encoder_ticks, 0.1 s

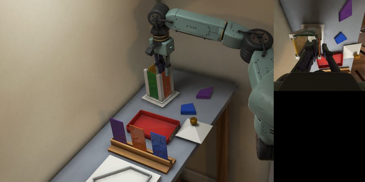R joints 51 106 -81 75 -77 102 -69, 799 -116 149, 0 0 -100, -99 -11 0, 18. Torso joints 591. Base. Camera -152 734 988, 65 -48 -59, -66 -74 -12
2626,3252,1121,2906,1175,3208,1261,18,591,0,0,2048

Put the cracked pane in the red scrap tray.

2628,3245,1118,2913,1171,3201,1264,18,591,0,0,2048
